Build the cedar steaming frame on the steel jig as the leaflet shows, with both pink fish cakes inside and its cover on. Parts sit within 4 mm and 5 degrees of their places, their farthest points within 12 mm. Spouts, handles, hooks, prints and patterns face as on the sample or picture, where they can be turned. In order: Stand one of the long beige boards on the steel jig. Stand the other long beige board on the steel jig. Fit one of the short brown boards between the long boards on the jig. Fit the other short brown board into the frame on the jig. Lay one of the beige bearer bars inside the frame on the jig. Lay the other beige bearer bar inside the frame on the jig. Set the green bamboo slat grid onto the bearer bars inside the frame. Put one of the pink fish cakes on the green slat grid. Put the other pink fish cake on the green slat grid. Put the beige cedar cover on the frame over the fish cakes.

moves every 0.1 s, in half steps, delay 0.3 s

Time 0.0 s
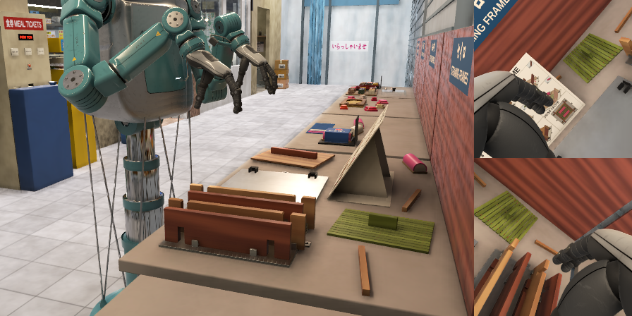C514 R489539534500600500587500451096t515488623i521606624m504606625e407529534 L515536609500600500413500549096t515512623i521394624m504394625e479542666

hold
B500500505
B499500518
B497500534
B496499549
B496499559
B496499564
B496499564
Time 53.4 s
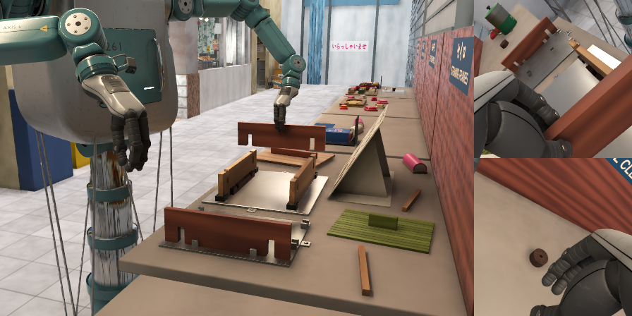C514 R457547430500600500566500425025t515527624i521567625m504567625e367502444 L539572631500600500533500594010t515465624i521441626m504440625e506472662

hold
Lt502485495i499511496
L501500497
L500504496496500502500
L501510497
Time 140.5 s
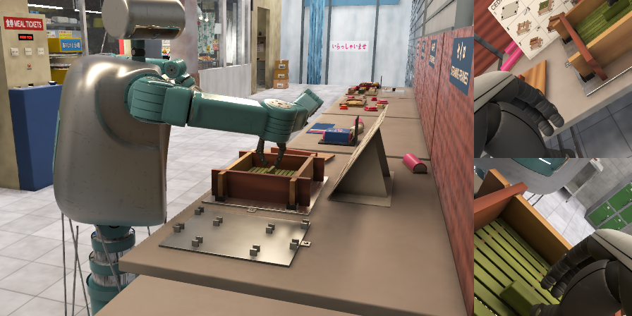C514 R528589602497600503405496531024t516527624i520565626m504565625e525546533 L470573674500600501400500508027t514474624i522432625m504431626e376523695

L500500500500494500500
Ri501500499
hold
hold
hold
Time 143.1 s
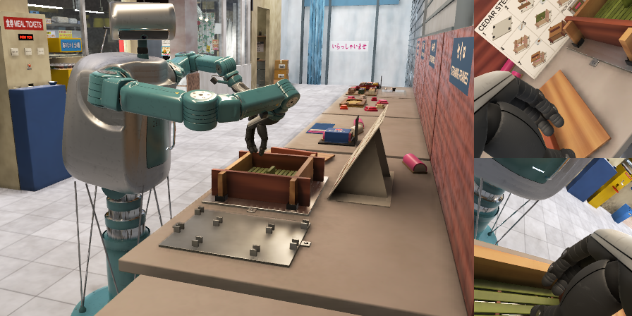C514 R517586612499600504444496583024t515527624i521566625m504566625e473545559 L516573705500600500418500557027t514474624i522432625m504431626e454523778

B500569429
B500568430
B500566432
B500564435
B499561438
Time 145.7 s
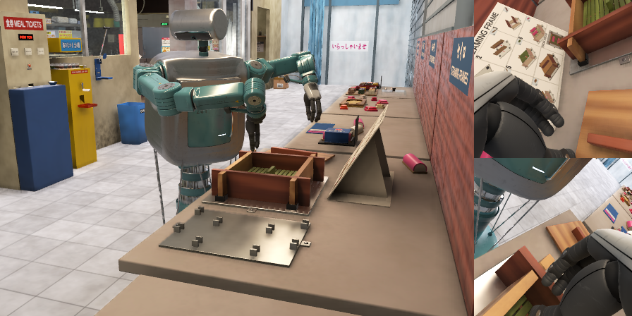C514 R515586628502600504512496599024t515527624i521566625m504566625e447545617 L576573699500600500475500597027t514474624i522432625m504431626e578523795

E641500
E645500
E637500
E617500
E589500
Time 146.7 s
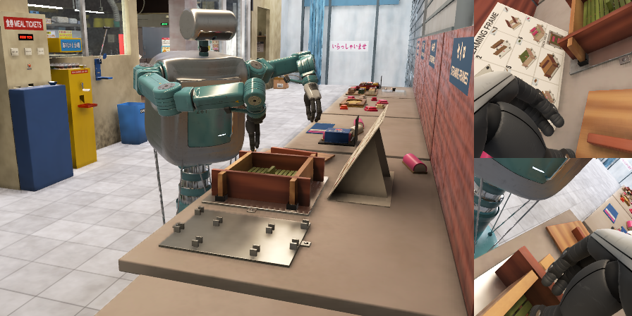C514 R515586628502600504512496599024t515527624i521566625m504566625e447545617 L576573699500600500475500597027t514474624i522432625m504431626e578523795

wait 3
Lt500504501i499495501m500503498
Lt501514502i498483502m501516487
Lt501525501i496475501m502524470
Lt501528499i495470497m502521461
Lt500525497i496479497m501508468
Lm501501480
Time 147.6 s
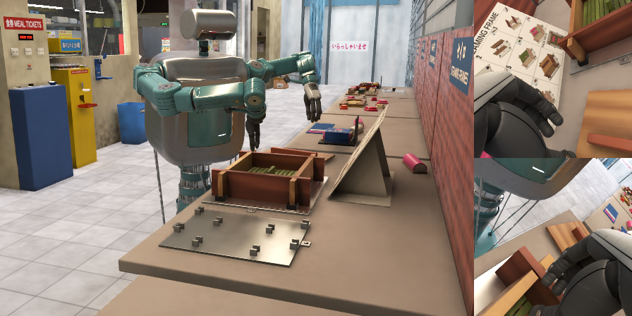C514 R515586628502600504512496599024t515527624i521566625m504566625e447545617 L576573699500600500475500597036t515483626i520421627m504443617e578523795

Lm500499490
hold
hold
R485498490500502500500 L518504494500496500500t500498501i500502501
R467496480500506500500 L542508488497490500500t500493501i499507501
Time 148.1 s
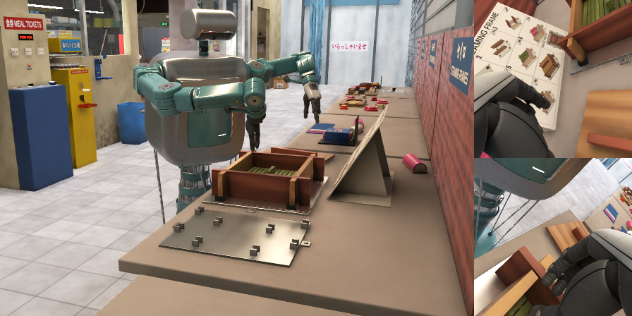C514 R515586628502600504512496599024t515527624i521566625m504566625e447545617 L576573699500600500475500597072t515512623i516395624m506456575e578523795

R446494468500516500500 L566516480494482500500t500489501i499511501
R431492458499524502500 L585522477493476499500t500487501i500511500
R422490453500528503500 L596526473490470499500i500508499
R418490449500530503500e404494484 L600530474489464501500t500495499i500509500
R416490448499532502500e402490488 L599530476489462501500t500496498i500505500
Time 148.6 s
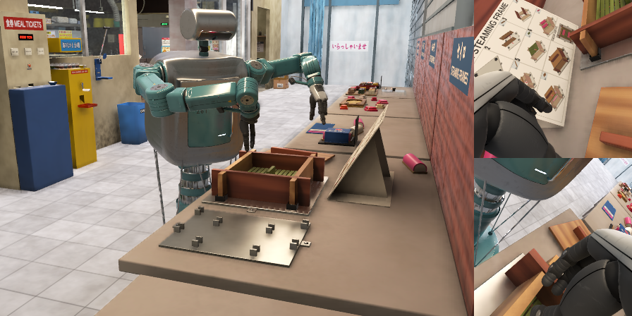C514 R507584623502600503521497598024t515527624i521566625m504566625e435546613 L586576696500600497466503594059t515505624i515405626m506456574e581525792

R416488448499532502500e405490495 L593528476489462501500t500493499i500505500
R416488448499530502500 L589526475489462501500t500497500i500504500m500500499
R416488448499530502500 L586526476487462502500t500499500i500501500m501500500
R416490450500532503500 L585524477487462502500t500497500i500502500m501500500
R419490450500532503500 L585524477489462504500t500492500i500507500m500500498
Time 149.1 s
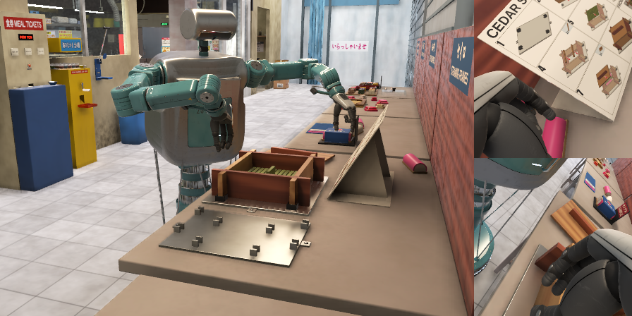C514 R487582611501600502545498589024t515527624i521566625m504566625e414545611 L609583689500599489441509580043t515493624i515415625m506456574e585531786

R425492452499528502500 L584524474488462505500t500499500i500501500m499500500
R434492457499522502500e447486516 L587522471488462505500t500501500i500497500
R450494469499514502500 L588520470489462507500m500500501
R467496480 L592520468488462508500
R485498490500502500500 L599520463486464507500
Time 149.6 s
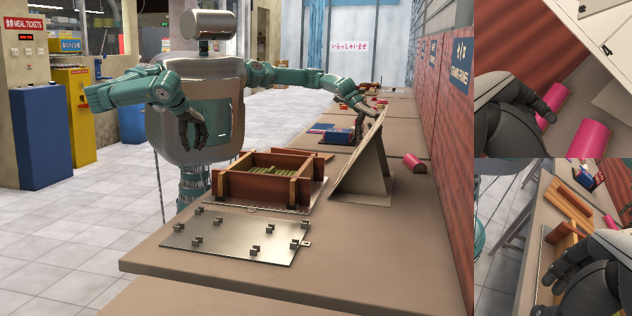C514 R463579596500600501570499571024t515527624i521566625m504566625e390542615 L635590682502597478415513551035t515488624i515420626m506456573e590544773

L600520462488466508500e506528400
R500500500 L593522461489470507500
L579524465490476505500
L552526476495484503500
L526524488497492500500
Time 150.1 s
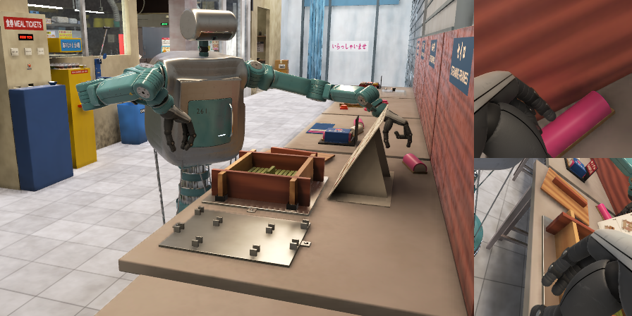C514 R457578592500600500573500568024t515527624i521566625m504566625e388541616 L660596672502595468402509519039t515490624i515416626m506456574e592553749

L511514496498496499500
hold
hold
hold
L500512500
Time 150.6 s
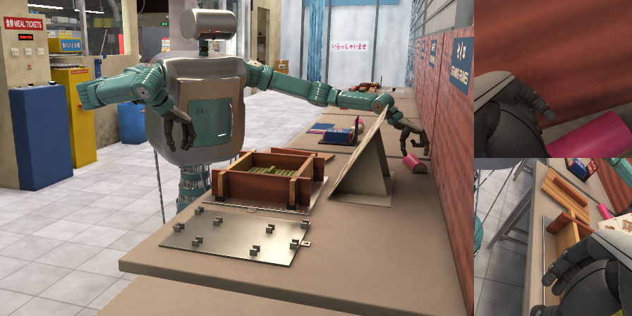C514 R457578592500600500573500568024t515527624i521566625m504566625e388541616 L670601668503594465401506509039t515490624i515416626m506456574e590555737

L501526498500502500500
L501534498
L501536498t500497500i500502500
L500530500t500494500i500505500
L500518500
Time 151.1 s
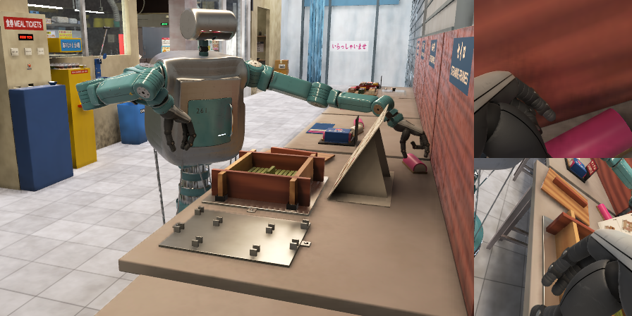C514 R457578592500600500573500568024t515527624i521566625m504566625e388541616 L670605668503594465401507510039t515490624i515416626m506456574e589556735

Lt500496500i500505500
L500502500t500501500i500505500
Lt500502500i500506500
Li500506500
Lt500496500i500504500
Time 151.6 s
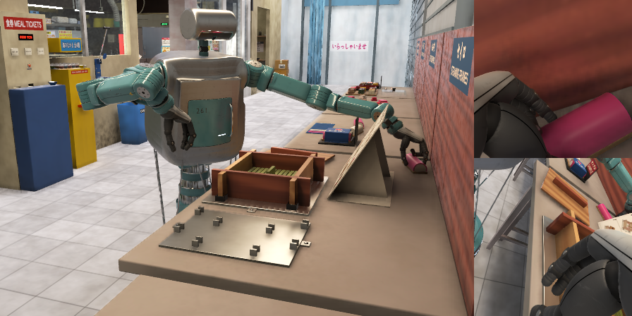C514 R457578592500600500573500568024t515527624i521566625m504566625e388541616 L670610668503594465401507510031t515485624i515422626m506456574e589558734

Lt500492500i501506499m500500497
L498502499
Lt501491499i501507499m500500497
Lt500492499i500508499m500500497
Lm500500497
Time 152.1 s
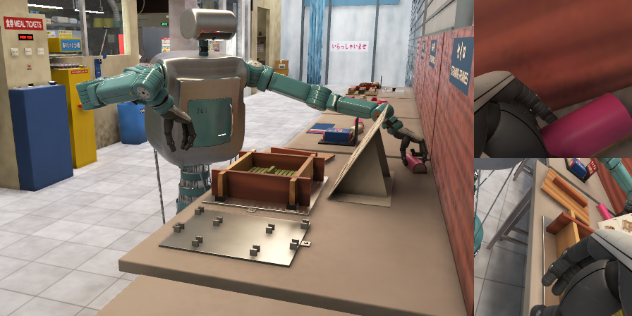C514 R457578592500600500573500568024t515527624i521566625m504566625e388541616 L670610668503594465401507510029t515485625i515426626m506456572e589558734

Lt500494499m500500497
hold
L500498500m500500497
L499482502
L496464507
L481452529t500492499i501507499m500499499
L459452552
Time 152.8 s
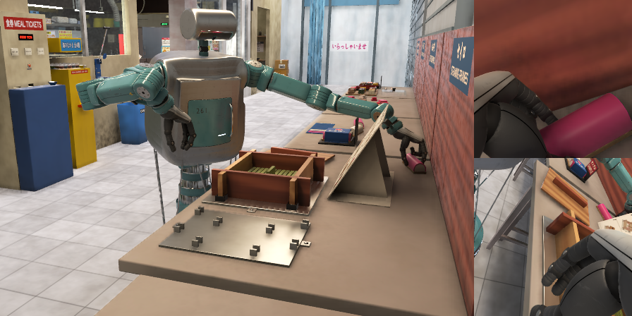C514 R457578592500600500573500568024t515527624i521566625m504566625e388541616 L670610668503594465401507510026t515483624i515428625m506456566e589558734

L443454564500502500500t500495500i500503500e509472626
L433456567t500502501i500499501m500501509
L451472545t500498501i500502501m500501510
Lt500497501i500503501
Lt500495500i500505500
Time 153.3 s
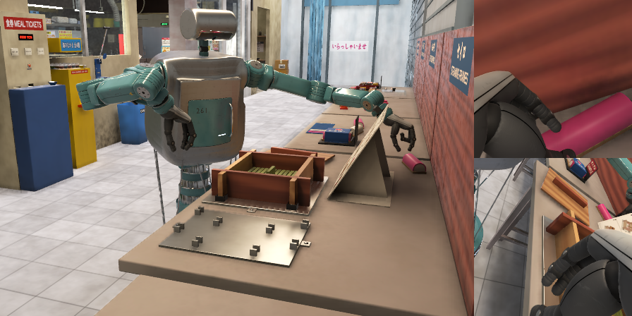C514 R457578592500600500573500568024t515527624i521566625m504566625e388541616 L659597681504594465401508510014t515475624i516435625m506456567e591552761

Lt500494500i500506500
Lt500495500i501507500
Lt500495500i501506500
Lt500495500i501507500
Lt499495500i500506499
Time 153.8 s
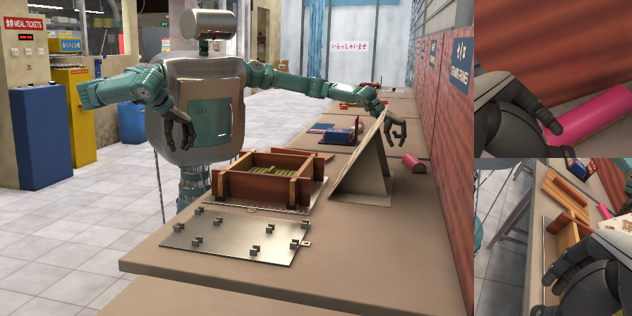C514 R457578592500600500573500568024t515527624i521566625m504566625e388541616 L656595683503594465401507511005t515469625i516442626m506456574e591550764

Lt499495500
L503500497t500501500i499495500
L510504488t500508500i498485501
L522506477t500513500i498482500
L536506460t500516500i499483500
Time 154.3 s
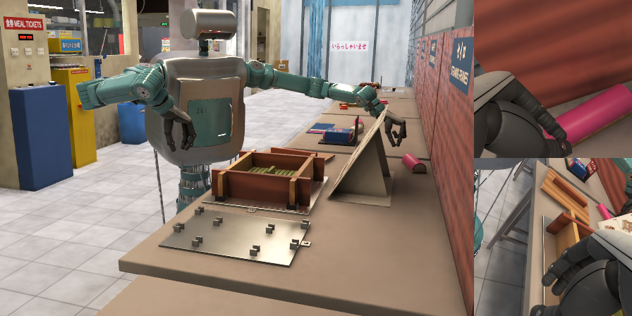C514 R457578592500600500573500568024t515527624i521566625m504566625e388541616 L657595682503594465401507511000t515463625i517448625m506456575e591550764

L545508449500498500500t500518500i500482500
L547514448t500515500i500485500
L540520455
L523524472
L509522489
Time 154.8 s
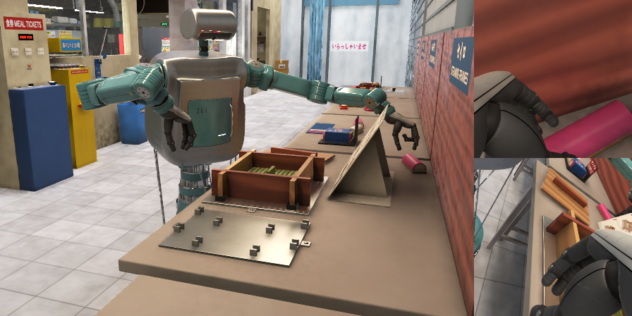C514 R457578592500600500573500568024t515527624i521566625m504566625e388541616 L666598672502594465401506510032t515486625i515420626m506456575e591554746

L504512498
hold
L500500500
hold
L500502500
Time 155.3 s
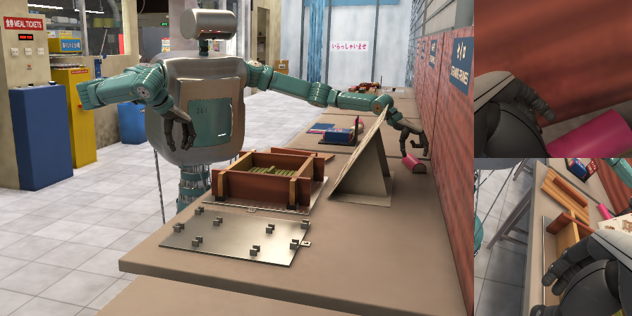C514 R457578592500600500573500568024t515527624i521566625m504566625e388541616 L669602668503594465401507510038t515490625i515417626m506456575e590555738

L501514498
L501526496
L500534497
L500536500t500496500i500503500
L500528500t500495500i500504500
L500518500t500495500i500504500
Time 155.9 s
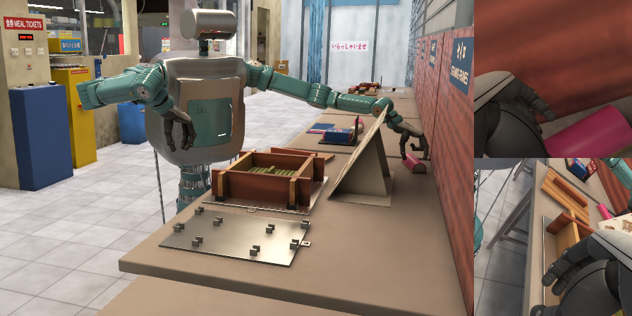C514 R457578592500600500573500568024t515527624i521566625m504566625e388541616 L669607668503594465401507510038t515490625i515417626m506456575e589557736

Lt500496500i500505500
Lt500501500i500505500
L500504500i500506500
Li500503500
Lt501496499i501504499m500500499
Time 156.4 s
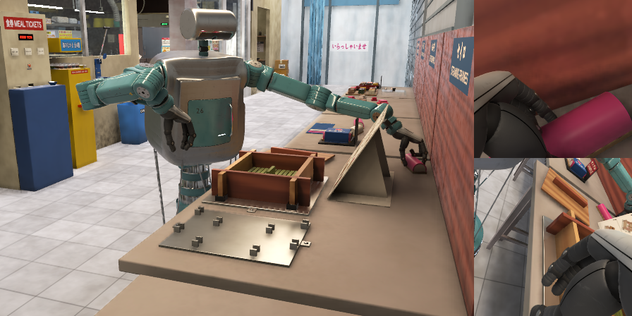C514 R457578592500600500573500568024t515527624i521566625m504566625e388541616 L669610668503594465401507510031t515485625i515422626m506456574e588558735

Lt501492499i501507499m500500497
L500504500m500500497
Lt500492499i500506499m500500497
Li500506499m500500497
Lm500500497
Lm500500497
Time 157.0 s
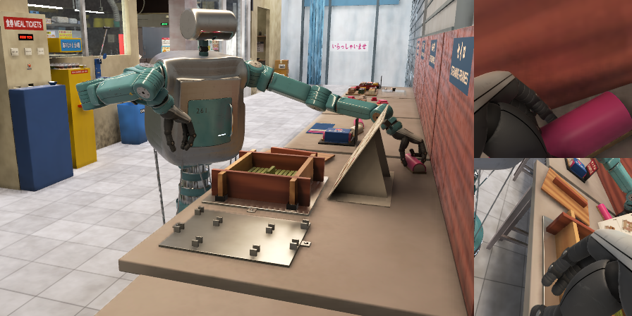C514 R457578592500600500573500568024t515527624i521566625m504566625e388541616 L669611668503594465401507510028t515484624i515427625m506456570e588559734

hold
L500500500m500500497
L500496500
L500490500i501506499m500499498
L501482498
L501474498
Lt501493500
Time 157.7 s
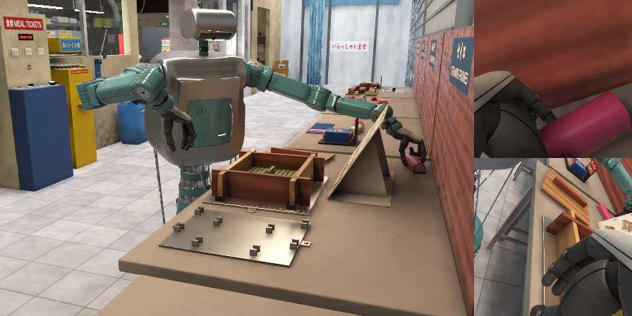C514 R457578592500600500573500568024t515527624i521566625m504566625e388541616 L669611668503594465401507510026t515483624i515428625m506456565e588559735

L499494502i500504500
Lt500497500i500501500m500500501
Lt500497500i500503500
Lt500498500i500502500
Lt500499500i500501500
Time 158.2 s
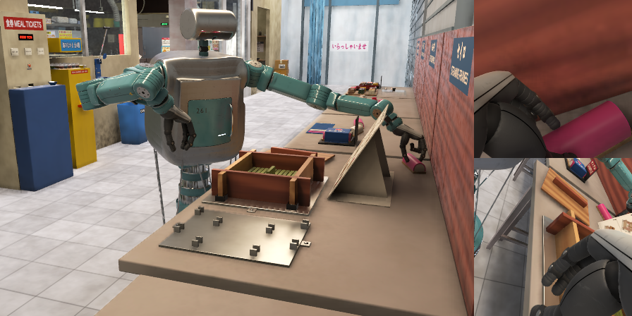C514 R457578592500600500573500568024t515527624i521566625m504566625e388541616 L669607668503594465401507510021t515479624i516432625m506455564e589557736

Lt500501500i500499500m500500499
Lt500501500i500498500
Lt500502500i500497500
Lt500503500i500497500
L501502498t500506500i500492500m500500502
Lt500508500i500490500m500501505
Lt500505500m500500506
Lm500500506
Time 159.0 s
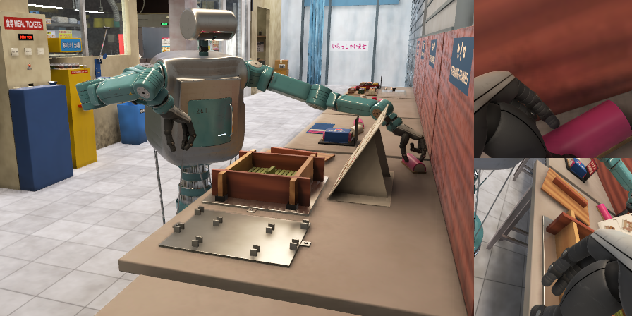C514 R457578592500600500573500568024t515527624i521566625m504566625e388541616 L669607668503594465401507510025t515482624i515428625m506455564e589557736

Li500498500m500500505
hold
hold
L502502501
L502504501m500500501
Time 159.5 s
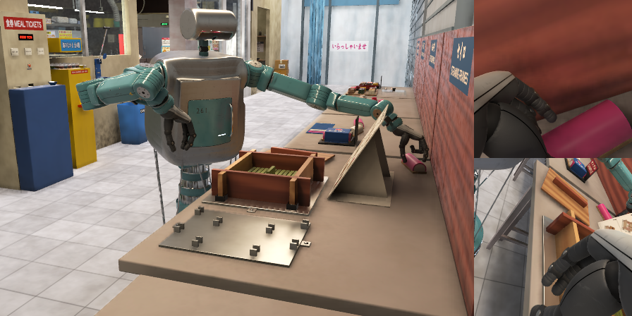C514 R457578592500600500573500568024t515527624i521566625m504566625e388541616 L669607668503594465401507510036t515488624i515419625m506456573e589557736

L500510500
L502514501
L503514503
L503512500
L500508500
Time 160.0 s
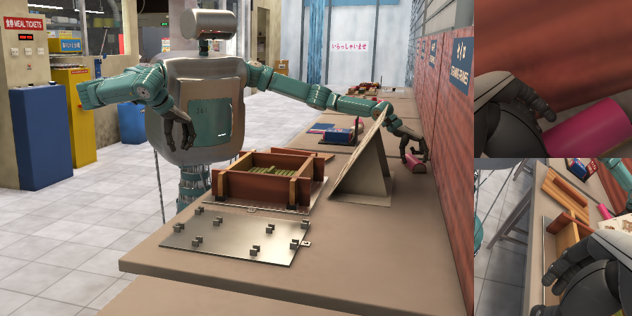C514 R457578592500600500573500568024t515527624i521566625m504566625e388541616 L670609668503594465401507510036t515488624i515418625m506456574e589558735

hold
Li500503500
Li500505500
L500504500i500505500
Li500504500
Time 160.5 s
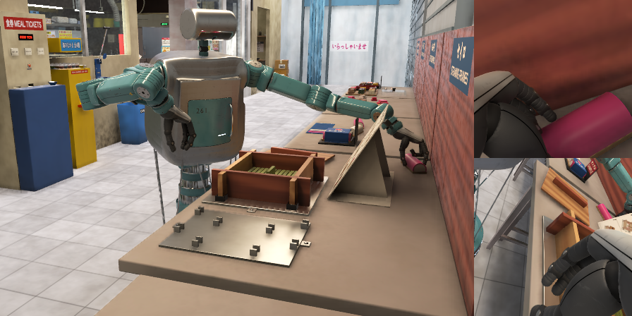C514 R457578592500600500573500568024t515527624i521566625m504566625e388541616 L670611668503594465401507510036t515489624i515419625m506456574e588558734

L501502498i500504500
Li500504500
Li500504500
Li499501500
Lt500495500i500502500
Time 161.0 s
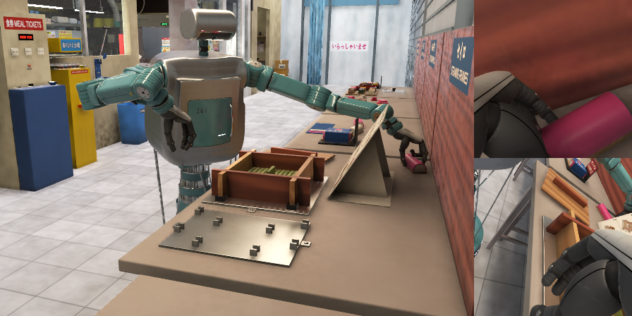C514 R457578592500600500573500568024t515527624i521566625m504566625e388541616 L670611668503594465401507510032t515489624i515426625m506456574e588558734

Lt501491499i501506499m500500497
Lt501488499i501509499
Lm500500497
Lt500489499i501510498m500500497
Lt500489499i501511498m500500497
Lt500489499m500500497
Lm500500497
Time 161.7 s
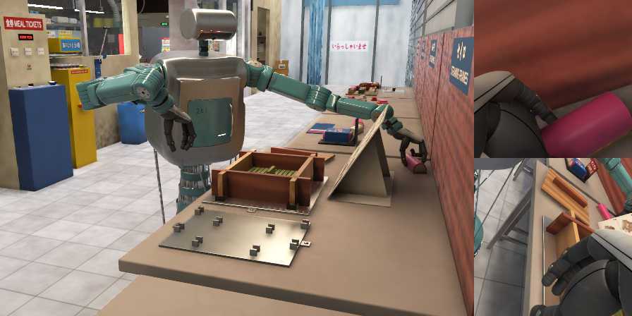C514 R457578592500600500573500568024t515527624i521566625m504566625e388541616 L670611668503594465401507510027t515485624i516429625m507456570e588558734

hold
Lt500494499i500506499m500500497
L500502500t500497500i500503500m500499498
hold
Lm500500501
Lt500494499i501505499m500501502
L500500500t500493499i501507499
L500498500t500492499m499500500
L500494500t500493500m500499499
L500490500t500494500i500505499
L500486500m500500501
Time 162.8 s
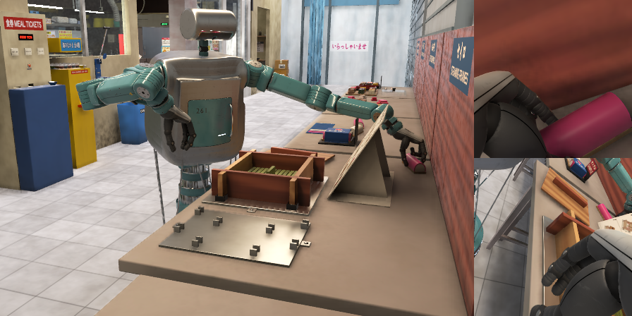C514 R457578592500600500573500568024t515527624i521566625m504566625e388541616 L670611668503594465401507510025t515483624i515431625m507456566e588558734

L500482500t501493499i501506499
Lt501492499i501507499m500501500
L500492500t501491499i501508498m500500498
Lt501491499i501510498
Lt501489498i501511497m500499498
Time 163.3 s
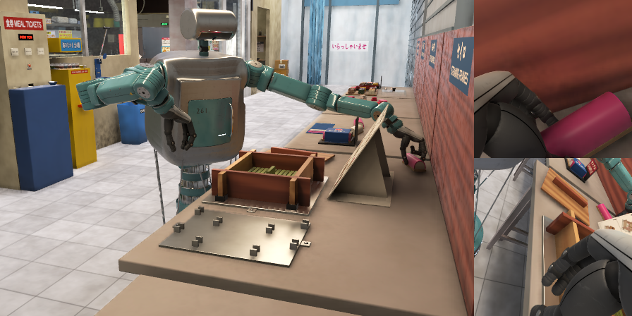C514 R457578592500600500573500568024t515527624i521566625m504566625e388541616 L670609668503594465401507510025t514483625i515431626m506456566e589558735

L500492500
L499476502
L495458512m500500499
L485446540e516480574
L471442565
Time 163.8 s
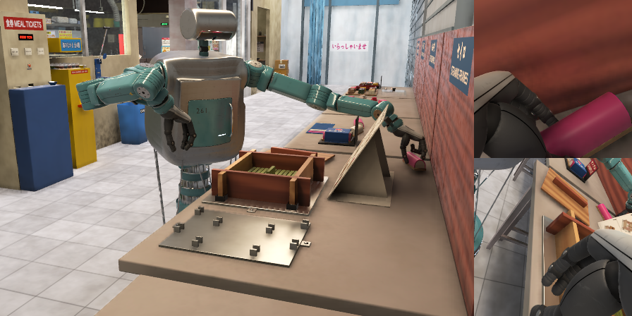C514 R457578592500600500573500568024t515527624i521566625m504566625e388541616 L670608668503594465401507510024t514482625i515432625m506455564e589558735

L456442578
L443444577
L431448570502502501500
L422450562
L412454551
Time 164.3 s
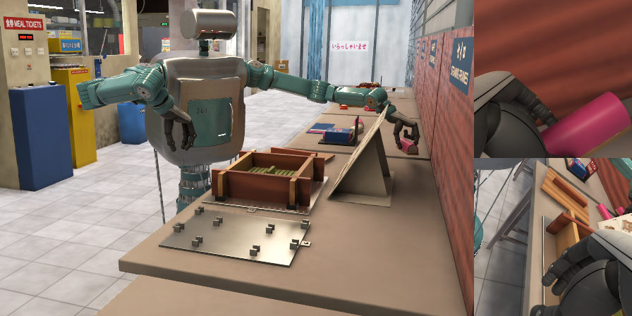C514 R457578592500600500573500568024t515527624i521566625m504566625e388541616 L663594682504594465401508510023t514482624i515432625m506455563e591550762

L404458539500502503500
L397462526500504503500
L393468512
L392474495502502501500
L393478481500504500500
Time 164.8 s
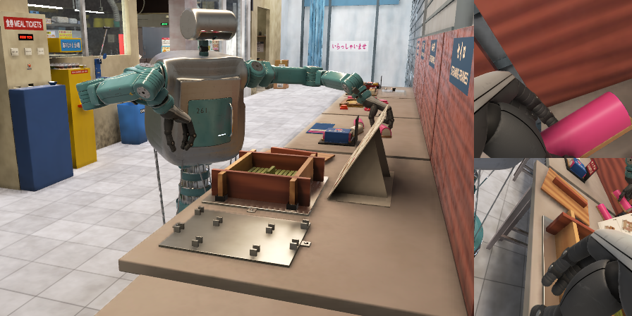C514 R457578592500600500573500568024t515527624i521566625m504566625e388541616 L643583695504594465401508511023t514482624i515432625m506455563e587537782

L395482469500504500500
L397486461502504501500
L401490450502504501500
L404492443502504501500e530572421
L408496438502504501500e527572400
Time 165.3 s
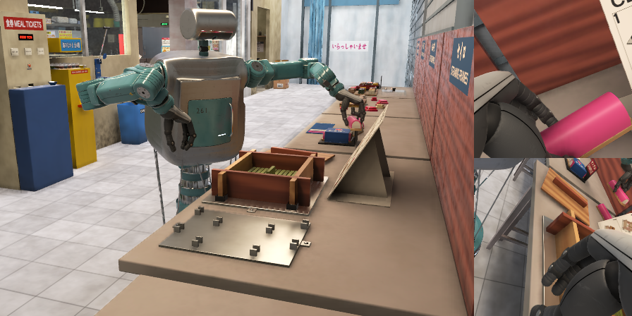C514 R457578592500600500573500568024t515527624i521566625m504566625e388541616 L612576692503594466401508514023t514482624i515432625m506455563e586533784

L410496432500506500500e519570385
L414498428500506500500e509564374
L418500426503506500500e499554368
L422502421503506500500e489536370
L425502418500506500500e484508379
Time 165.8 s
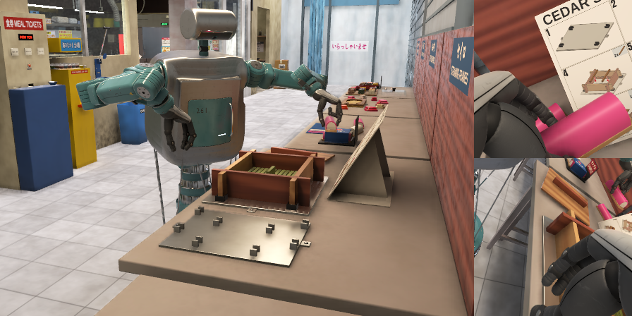C514 R457578592500600500573500568024t515527624i521566625m504566625e388541616 L587575675501594466402508518023t514482624i515432625m506455563e592552757

L429502414500506500500e483480386
L433504412502508501500e481462395
L437504410502508501500e476454404
L440504410500508500500e468456410
L444504405500508500500e458470413
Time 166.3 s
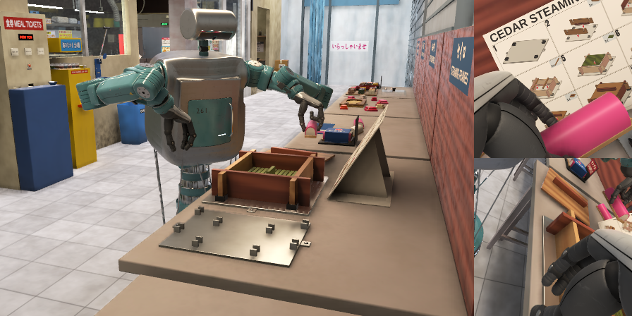C514 R457578592500600500573500568024t515527624i521566625m504566625e388541616 L566576653500595468403508523023t514482624i515432625m506455563e587552724

L448506404502508501500e451486419
L452508402502508501500e444494424
L456506400500508500500e440496428
L460508398500508500500e436496433
L466510398500508500500e432494440
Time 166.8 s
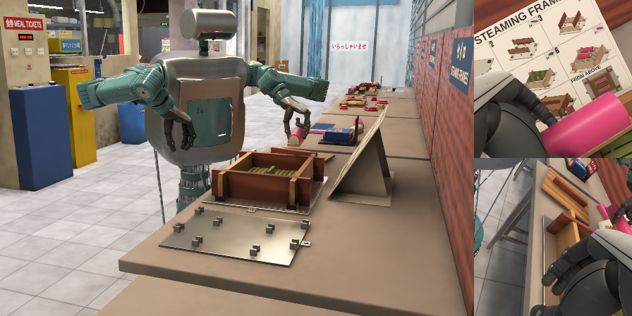C514 R457578592500600500573500568024t515527624i521566625m504566625e388541616 L552578631498595470405507530023t514482624i515432625m506455563e579546705

L475512406500506500500e433494449
L483514421499506502500
L493520450
L498522477
L501516496
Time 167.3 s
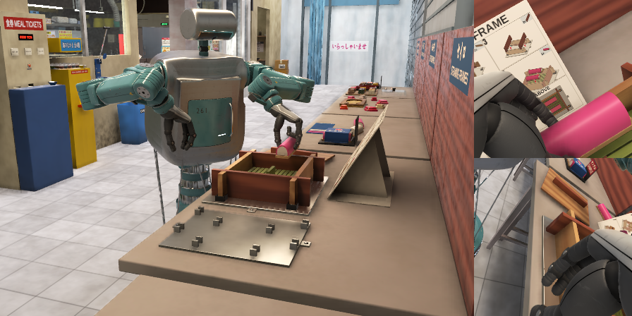C514 R457578592500600500573500568024t515527624i521566625m504566625e388541616 L542581604497596471407507536023t514482624i515432625m506455563e561544688

L501504498
hold
hold
L503508503502498504500
L506520502504496508500
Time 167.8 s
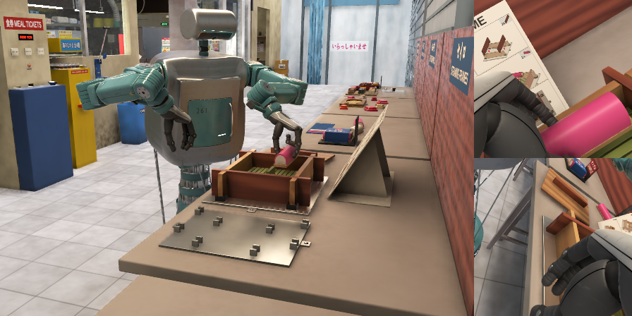C514 R457578592500600500573500568024t515527624i521566625m504566625e388541616 L541585597496596471407507537023t514482624i515432625m506455563e555546684

L504534501502496507500
L500544500
L500550500
L500550500
L500536500e496512499
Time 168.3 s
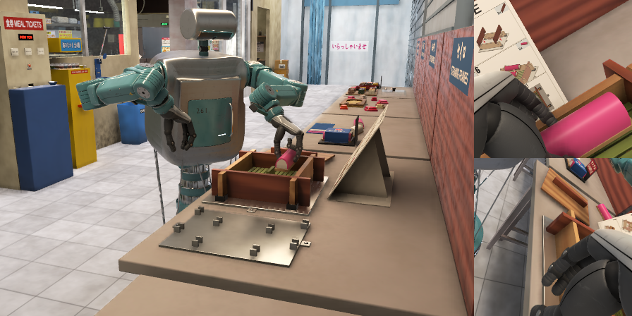C514 R457578592500600500573500568024t515527624i521566625m504566625e388541616 L542591597492596472406503535023t514482624i515432625m506455563e555549685

L499520502
hold
L500500500
hold
hold
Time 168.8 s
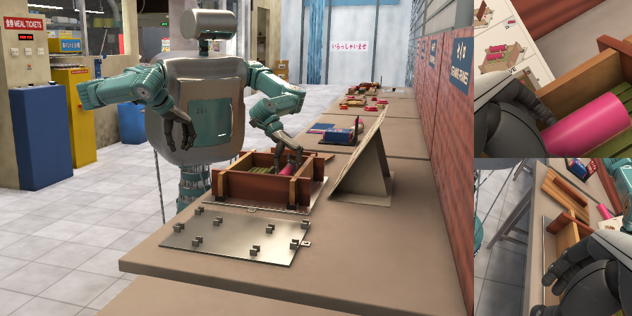C514 R457578592500600500573500568024t515527624i521566625m504566625e388541616 L542601597492596472406503535023t514482624i515432625m506455563e554553685

Lt501492499i501507499
Lt500497500i500502500
L500498500t500501500i500499500
L500494500t500501500i500499500
L500478500t500501500i500498500
L500460503t500502500i500498500
